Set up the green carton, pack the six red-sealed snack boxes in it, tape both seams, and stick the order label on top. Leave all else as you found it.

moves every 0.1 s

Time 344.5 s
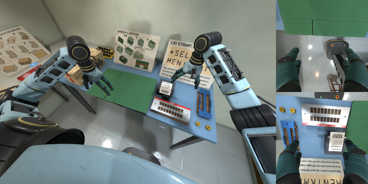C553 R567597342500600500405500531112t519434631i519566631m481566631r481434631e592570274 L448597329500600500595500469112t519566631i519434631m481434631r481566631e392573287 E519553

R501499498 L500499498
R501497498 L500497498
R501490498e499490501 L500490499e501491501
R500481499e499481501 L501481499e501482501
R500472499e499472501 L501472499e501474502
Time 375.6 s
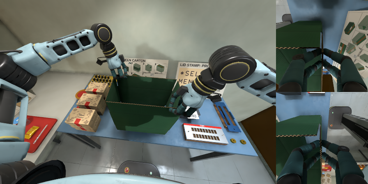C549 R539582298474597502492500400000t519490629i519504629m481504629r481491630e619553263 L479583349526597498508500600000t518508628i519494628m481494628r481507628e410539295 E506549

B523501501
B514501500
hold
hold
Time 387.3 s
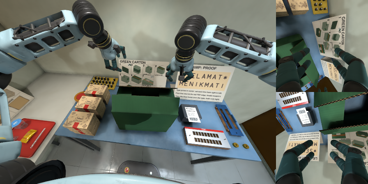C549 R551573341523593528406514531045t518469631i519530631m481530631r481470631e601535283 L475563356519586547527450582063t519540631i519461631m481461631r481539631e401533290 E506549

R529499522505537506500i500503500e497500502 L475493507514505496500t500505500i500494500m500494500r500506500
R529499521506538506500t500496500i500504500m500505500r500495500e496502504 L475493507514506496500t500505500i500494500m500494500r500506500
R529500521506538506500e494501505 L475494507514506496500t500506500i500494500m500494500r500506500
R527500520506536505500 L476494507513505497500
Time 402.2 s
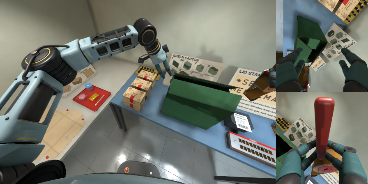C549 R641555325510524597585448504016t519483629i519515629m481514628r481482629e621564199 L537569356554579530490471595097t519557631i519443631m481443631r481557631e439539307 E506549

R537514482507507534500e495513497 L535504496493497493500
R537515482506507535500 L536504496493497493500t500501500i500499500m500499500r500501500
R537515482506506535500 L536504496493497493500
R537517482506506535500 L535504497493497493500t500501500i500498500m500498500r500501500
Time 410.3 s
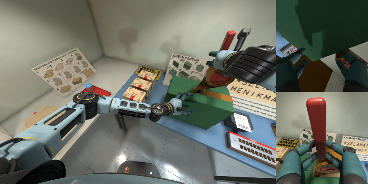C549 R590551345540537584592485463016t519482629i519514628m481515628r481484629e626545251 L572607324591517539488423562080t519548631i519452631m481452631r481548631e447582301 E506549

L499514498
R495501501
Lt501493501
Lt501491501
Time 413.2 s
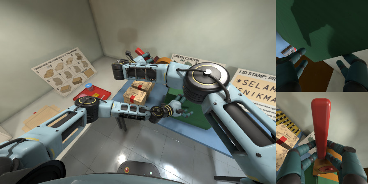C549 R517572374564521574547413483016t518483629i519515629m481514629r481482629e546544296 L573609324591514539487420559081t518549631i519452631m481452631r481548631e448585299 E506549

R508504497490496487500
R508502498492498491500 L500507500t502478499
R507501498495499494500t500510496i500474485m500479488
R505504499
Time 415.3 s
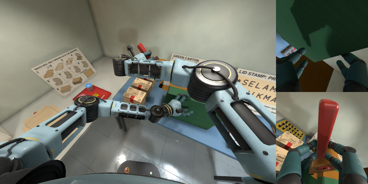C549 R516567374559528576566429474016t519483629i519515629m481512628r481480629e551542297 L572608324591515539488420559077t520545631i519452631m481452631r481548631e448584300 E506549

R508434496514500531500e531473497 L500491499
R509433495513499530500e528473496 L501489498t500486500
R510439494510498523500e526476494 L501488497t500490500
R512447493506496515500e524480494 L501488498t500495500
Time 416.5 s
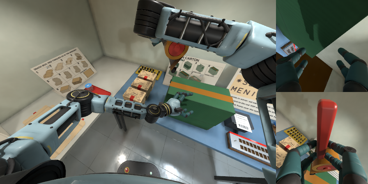C549 R529534369538537585570429500016t519483629i519515629m481513628r481480629e577525290 L566601320591516539487422562080t519548631i519452631m481452631r481548631e441578302 E506549

R517499490486484469500e521491489 L457491487497496498500t500495500i500507500m500506500r500493500
R518500491486484469500e520492489 L452490495495493496500i500505500m500504500r500495500
R518502491486485469500e520492488 L446488506492489494500t500499500i500501500m500501500r500499500
R518503491487485469500i501475486m501481491r501530485e519493488 L441486516489485493500t500492500i500511500m500510500r500490500
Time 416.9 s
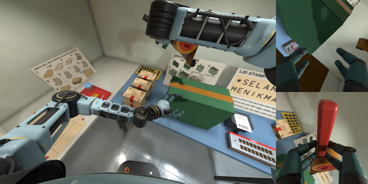C549 R535535367535537586539411523016t519483629i519515629m481513628r481480629e584522286 L551598317588515544480426564071t519544631i519456631m481456631r481544631e427579300 E506549

R517504491487485469500e519494488 L437484524487482492500t500495500i500505500m500504500r500495500
R517505491487484469500e519495487 L435484527486480491500t500495500i500505500m500504500
R518507491487484469500e519496487 L434483529485479490500t500496500i500503500m500504500r500496500
R518508490488484468500e519496486 L434483530485479490500t500494499i500509499m500509499r500491499
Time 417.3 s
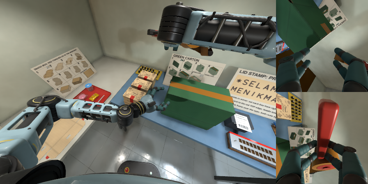C549 R541537364532538587502408540016t519483629i519515629m481513628r481480629e592520282 L530593326579515560460439569060t519538631i519462631m481461631r481539631e410577293 E506549

R519509490489485468500 L434483530485479490500t500495500i500505500m500504500r500495500
R518511490489485468500 L435483531486479490500t500495500i500505500m500505500r500495500
R518512491489485468500 L434483531486479490500t500495500i500505500m500505500r500495500
R518514491489484468500 L434482531486479491500t500495500
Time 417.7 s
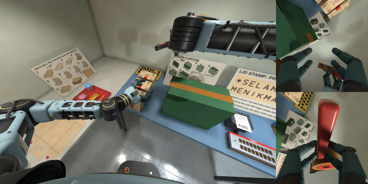C549 R547541362530538588463420547016t519483629i519515629m481513628r481480629e598519277 L508588336565519573438457566047t519532631i519468631m481467631r481532631e397573285 E506549

R518514491489484468500e516499485 L434482531485479491500t500495500i500505500m500505500r500495500e469474475
R518515490489484468500e515499485 L434482530485479491500t500496500i500505500m500506500r500495500e472473475
R518516490490485468500i501475486m501480489r501530485e514499485 L434482530485479490500t500496500r500495500e476473475
R519517491490485468500e515501486 L434482531485478490500t500491500i500510500m500510500r500490500
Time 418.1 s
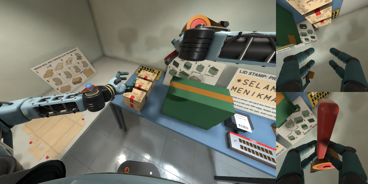C549 R553546359527538588429446545016t519483629i519515629m481513629r481481629e604519272 L486582347549526583421474555036t519526631i519474631m481473631r481526631e387564276 E506549

R519518491491485468500e514502486 L434482531485478491500t500495499i500507498m500508498r500493498
R518519491491484468500 L435481531485479491500t500490497i500516495m500517495r500484495
R518520491491484468500 L435482531485479491500t500496500i500504500m500505500r500496500
R517518491491485470500 L438482529486480491500t500498502i500501502
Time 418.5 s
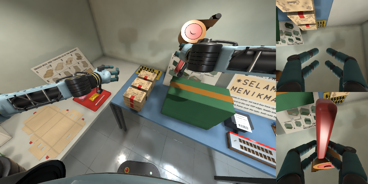C549 R559553357525538589408480534016t519482629i519515628m481514629r481481630e609520267 L464577357532536587408492538015t519517629i519486628m481486629r481514628e381557268 E506549

R513513493494490478500 L455487520490486494500t500500502i500499503m500499503r500501503
R507506495 L475492510495492497500t500497501i500501501m500501501r500499501
Lt500496499i500506499m500506499r500495499
Lt500488495i500518492m500518492r500482492
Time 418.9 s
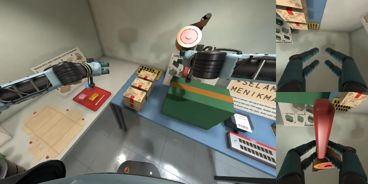C549 R562556356524538589403500526016t519482629i519514628m481514629r481482630e612521265 L452574363524542587403500526014t519515631i519485631m481486631r481515631e380555266 E506549

Lt500497499i500505499m500505499r500495499
Lt500492497i500511495m500512495r500489495
Ri501477487m501478488r501528485 Lt500505503i500492504m500492503r500507503 B503502501
Lr500506503 B511507503
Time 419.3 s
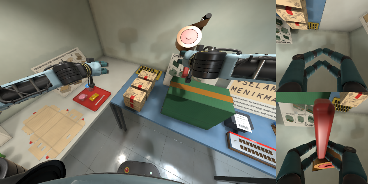C549 R562556356524538589403500526016t519482629i519514628m481514629r481482630e612521265 L452573363523542588403500526000t519509629i519495627m481494628r481507628e380555266 E506549

B522515506
B534524508
B543530511
B549535513
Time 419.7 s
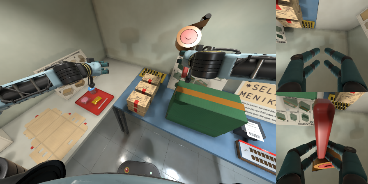C549 R562556357524538589403500526016t519482629i519514628m481514629r481482630e610521266 L452573364523542588403500526010t519514631i519487631m481486631r481513631e379555267 E506549

Li500499500r500501500 B552537514
B552536513
B548533512
R502497495502500500500 B541529511
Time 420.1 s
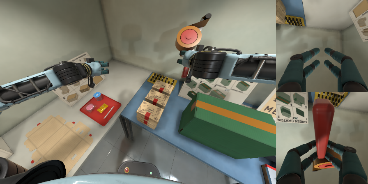C549 R562556356524539589403500526016t519482629i519514628m481514629r481482629e612521264 L452574363523543587403500526011t519514631i519486631m481486631r481514631e381554265 E506549

B532523508
B521515505
hold
hold
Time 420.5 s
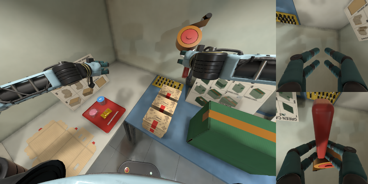C549 R563556355524538589403500526016t519482629i519514628m481514629r481482629e614521262 L453574362524543587403500526011t519514631i519486631m481486631r481514631e381554264 E506549

hold
hold
hold
hold
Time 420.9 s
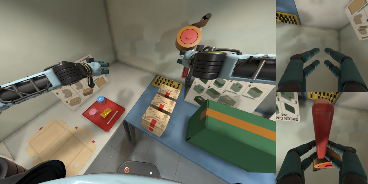C549 R562556356524538589403500526016t519482629i519514628m481514629r481482629e611521265 L452573363523542588403500526011t519514631i519486631m481486631r481514631e380555267 E506549

hold
hold
hold
R501498497
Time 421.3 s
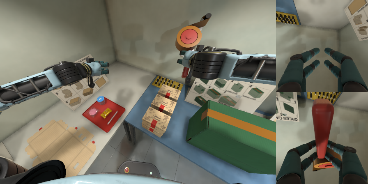C549 R562556356524538589403500526016t519482629i519514628m481514629r481482629e612521264 L452574363523542588403500526011t519514631i519486631m481486631r481514631e380555266 E506549

hold
hold
Ri501478488m501478487
R497501498500500500500
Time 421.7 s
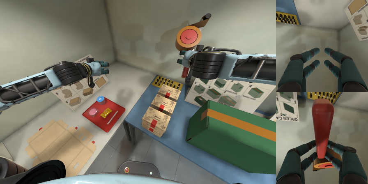C549 R562556356524538589403500526016t519482629i519514628m481514629r481482629e612521264 L452574363523542588403500526011t519514631i519486631m481486631r481514631e380555266 E506549

R485515499495502503500
R471533501488504506500
R459547503483506508500
R453552505480506508500e457503543
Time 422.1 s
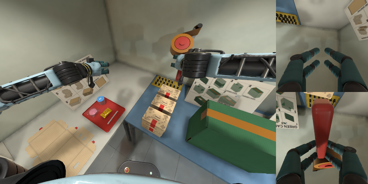C549 R555565357525549583405498530016t519482629i519514628m481514628r481482629e605521273 L452574363523542588403500526011t519514631i519486631m481486631r481514631e380555266 E506549

R452553504480506509500e454508542
R453553503480506509500
R453553502480506509500
R454553502480506509500
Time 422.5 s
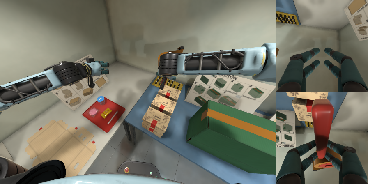C549 R540584358525570567407498538016t519482629i519514628m481514628r481482629e591525285 L452574363523542588403500526011t519514631i519486631m481486631r481514631e381555266 E506549

R454553503480506509500
R455554504481506509500e454533526
R459554504483505508500e454535522
R465554504485505507500e459537516
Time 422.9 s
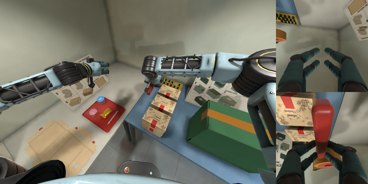C549 R524603359522586546411499545016t519482629i519514628m481514629r481482629e575536294 L452574363523542588403500526011t519514631i519486631m481486631r481514631e381555266 E506549

R473553503489503506500e466538512
R481553502493503505500e472536508
R490554502497501503500e479534505
R497554502e483532503
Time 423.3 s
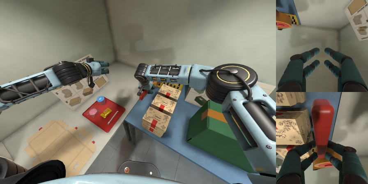C549 R516621360519592534413500549016t519482629i519514628m481514629r481482629e565547297 L453573363523542588403500526011t519514631i519486631m481486631r481514631e381554266 E506549

R501554502e486532501
R503554502e487533499
R504552501i501478489m501477487r501528484e486533498
R504549500e485533497
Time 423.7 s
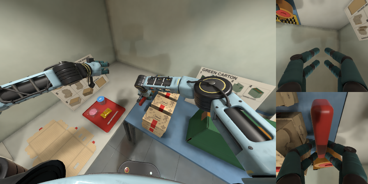C549 R516640361519593533413500549016t519482629i519514628m481514629r481482629e560558297 L453574363523542588403500526011t519514631i519486631m481486631r481514631e381555266 E506549

R504542500e486529496
R503536500e486526496
R503529500e487522496
R503523499e489518496
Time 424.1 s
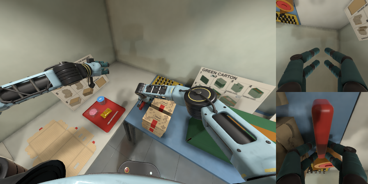C549 R516654361519592533413500549016t518482629i519514628m481515629r481483629e556567295 L453574363523542588403500526011t519514631i519486631m481486631r481514631e381555266 E506549

R502514499501500500500e492512497
R502508499499500500500t500509498i501483492m501482491r501521490e494507497
Rt500503499i500494498m500494498r500508497
Rt500499499i500501500m500502501r500500501
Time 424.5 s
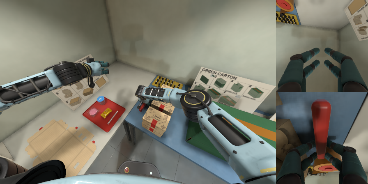C549 R517657362519592534413500549017t518481630i519515628m481514627r481481629e554570295 L453574363523542588403500526011t519514631i519486631m481486631r481514631e381555266 E506549

Rt500497499i500504500m500505501r500498500
Rt500496500i500505500m500506501r500497500
Rt500493501i500510501m500511502r500494500
Rt500494502i500509502m500510502r500493501
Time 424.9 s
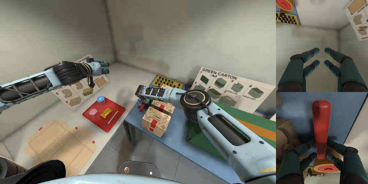C549 R517657362519592533413500549027t518477629i519520629m481520629r481478629e554570295 L453574363523542588403500526011t519514631i519486631m481486631r481514631e381555266 E506549

hold
R501496499t500498501i500504501m500504501r500497501
R501476499m500502501
R501452499i500502501
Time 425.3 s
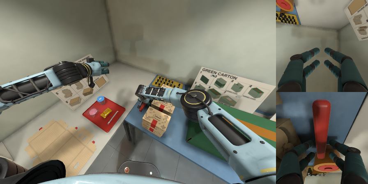C549 R517656362519592533413501549038t518473631i519527631m481527631r481472630e555569295 L453574363523542588403500526011t519514631i519486631m481486631r481514631e381555266 E506549

R502434498
R503427498501499500500e524454506
R507427497502498500500e525454504
R513430496504497499500i500499500e529454499
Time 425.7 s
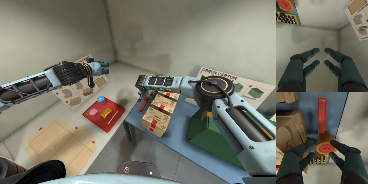C549 R517634361518592535412500548040t518472631i519528631m481528631r481472631e563555298 L453574363523542588403500526011t519514631i519486631m481486631r481514631e381555266 E506549

R522435494508494498500t500504499i500493498m500493498r500506499e537457495
R532440493511492497500t500504500i500495499m500496500r500504500e546459489
R543444491515488496500t500504499i500492498m500493498r500506499e555460482
R551448489518486496500t500510498i500484496m500485496r500515496e561463474
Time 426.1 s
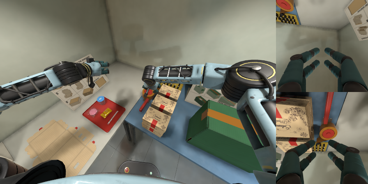C549 R526614360517587547408497540031t518476630i519523630m481523630r481476630e578540295 L453574363524542588403500526011t519514631i519486631m481486631r481514631e381555266 E506549

R556451487520484495500t500501500i500499500m500498500r500501500
R558453486520484495500t500506499i500491498m500491498r500509498
R558453487521484495500t500500502i500503503m500503503r500498503
R558453487521484495500t500503500i500495500m500496500r500505500
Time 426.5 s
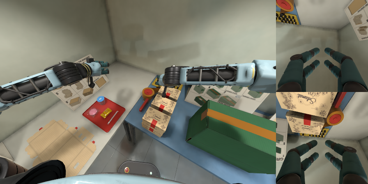C549 R544598358510573568402494521017t518482630i519515629m481515629r481484629e600531282 L452574363524542588403500526011t519514631i519486631m481486631r481514631e380555266 E506549

R558454487521484495500t500501501i500501502m500501502r500499502
R558454487521484495500t500503499i500495499m500495499r500505499
R557454487522483495500t500510496i500486494m500485494r500515494e553527422
R555456488521484495500t500503501i500500501m500499501r500502501e542535424
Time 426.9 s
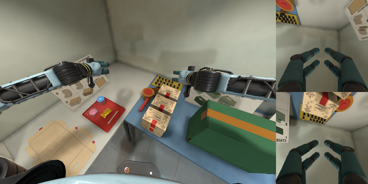C549 R562582354499554584400496501010t518485629i519511629m481512629r481488629e620535260 L452574363524542588403500526011t519514631i519486631m481486631r481514631e380555266 E506549

R540468491516489496500t500500501i500499500m500499500r500501500e527531444
Rt500505499i500491497m500491497r500509497
R508493498t500501500i500499500m500499500r500501500
Rt500507498i500491497m500491497r500509497
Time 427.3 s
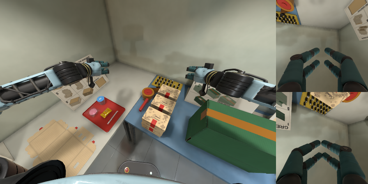C549 R572574353492542590400500491000t518490629i519505627m481506628r481493628e627542247 L452574363523542588403500526011t519514631i519486631m481486631r481514631e380555267 E506549

Rt500496502i500509504m500507503r500493503
hold
Ri500509503 B500498497
B499493488
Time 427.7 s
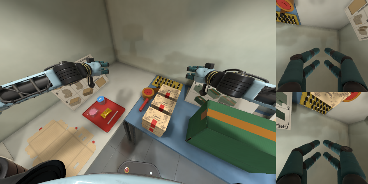C549 R572574353492542590400500491009t518487631i519512631m481512631r481488631e628542246 L452574363523542588403500526011t519514631i519486631m481486631r481514631e381555266 E506549

B498485475
B497478462
Rm500501500 B496471450
B495464440
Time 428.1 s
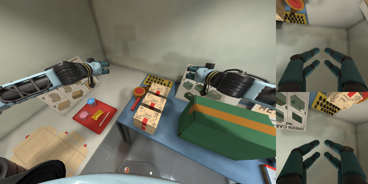C549 R573574353492542590400500491012t518486631i519514631m481513631r481487631e628543245 L453574363524542587403500526011t519514631i519486631m481486631r481514631e382555266 E506549

B493459431
B492456425
B492454421
B492453420
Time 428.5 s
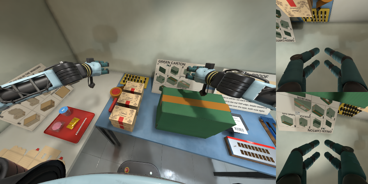C549 R572574353492542590400500491012t518486631i519514631m481514631r481487631e627542245 L452574363523542588403500526011t519514631i519486631m481486631r481514631e380555266 E506549

B492454421
B492456425
B493460431
B494464439
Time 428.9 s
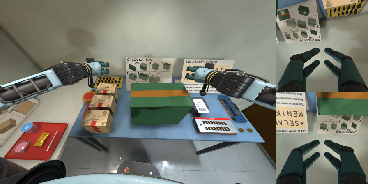C549 R572574353492542590400500491012t518486631i519514631m481514631r481487631e626543245 L452574363523542588403500526011t519514631i519486631m481486631r481514631e379555266 E506549

B495470449
B497477461
B498485474
B499493487
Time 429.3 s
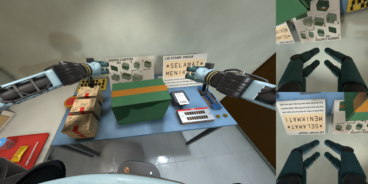C549 R572574353492542590400500491012t518486631i519514631m481514631r481487631e626542246 L452573363523542588403499526011t519514631i519486631m481486631r481514631e379555266 E506549

hold
hold
hold
hold
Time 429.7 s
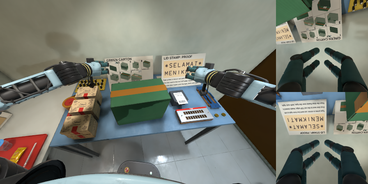C549 R572574353492542590400500491012t518486631i519514631m481514631r481487631e628542246 L452574363523542588403500526011t519514631i519486631m481486631r481514631e381555266 E506549

hold
R494517515505497501500 L493517495505494500500
R485534531510494502500 L483535492510488499500
R478549544514491503500 L476550489514483498500
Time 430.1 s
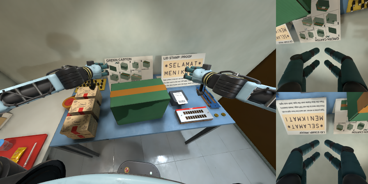C549 R571578357490538592401499489012t518486631i519514631m481514631r481487631e626543250 L450578363519539590402499521012t519514631i519486631m481486631r481514631e379556265 E506549

R475554546516490503500 L475554488516482498500
R475556542516490503500 L479553485517482498500
R477555534516490504500 L482551482517483498500
R481552521516492504500e480550526 L487548477517486499500
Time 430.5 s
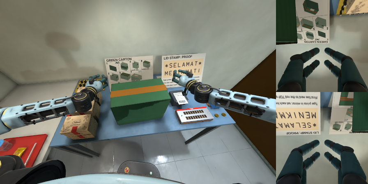C549 R563595372479521595402499479012t518486631i519514631m481514631r481487631e620555264 L442596358500522598400499500012t519514631i519486631m481486631r481514631e380563264 E506549

R486549506516494503500 L493545472517489500500
R491545487516496503500 L501542466516493501500
R495542472515497503500 L507539461515496501500
R497536463513498503500 L512534461514498501500e515531506
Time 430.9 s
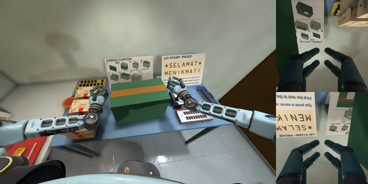C549 R559610371473504596404499473012t518486631i519514631m481514631r481487631e616569267 L441610348490504599401500490012t519514631i519486631m481486631r481514631e384573265 E506549

R497530462512499502500 L514529464512499502500
R494522469509499502500 L516521473509500501500
R490515478507499501500 L516515482506500501500
R487508487 L516508492
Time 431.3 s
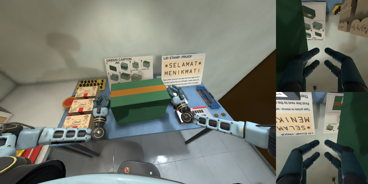C549 R558618361472493596404500472012t518486631i519514631m481514631r481487631e615576264 L446618339490493599401499489012t519514631i519486631m481486631r481514631e388582267 E506549

R486504492 L515504498
R490501496 L511500500
R494498498499500500500 L506498500499500500500
R495492500495500499500 L503491502495500499500m500498501
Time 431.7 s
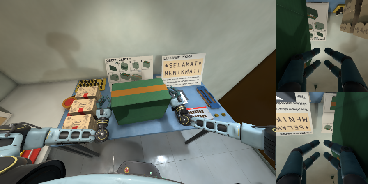C549 R555619360472491596404501472009t518486631i519511630m481511630r481487631e614577265 L449619338490491599401499490009t519514631i519489631m481489630r481514631e391585268 E506549

R495485502489501498500i500503501m500503501 L502484505489500498500m500496501
R495481504482502497500i500504501m500504501e511474499 L501481508481500497500i500496501
R495483505476502496500i500505501m500505501 L500483509476500496500m500495501
R494488506471501495500i500505501m500505501 L500489510472500495500i500495501m500494501
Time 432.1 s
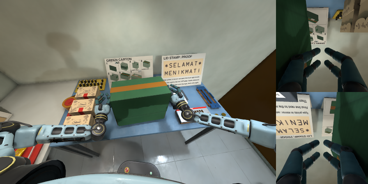C549 R555615361473508596404500473009t518486631i519511631m481511631r481487631e617570264 L449615341490509599400500490009t519514631i519488631m481489631r481514631e387579267 E506549

R494494506469501495500i500505501m500505501 L500494510469500494500i500495501
R494499505468500495500i500505501m500505501 L501499510468500494500m500494501
R493504504467500495500 L501503509468501494500m500494501
R494509503467501495500i500505500e482449531 L501508508468501494500e498490504
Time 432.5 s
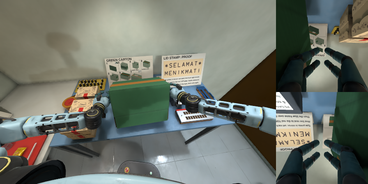C549 R554616364475542587403497474011t518486631i519513631m481513631r481487631e618559268 L448615344492542590401503490011t519514631i519486631m481487631r481514631e384571267 E506549

R495513502467501495500m500505500e475450534 L502513506467501494500m500494501e502486512
R496518501467502495500e469455534 L503518505467501494500
R497521501467502495500e466468533 L503522504467500494500
R497526499467502494500i500505501e467484530 L503527502467500495500m500494501
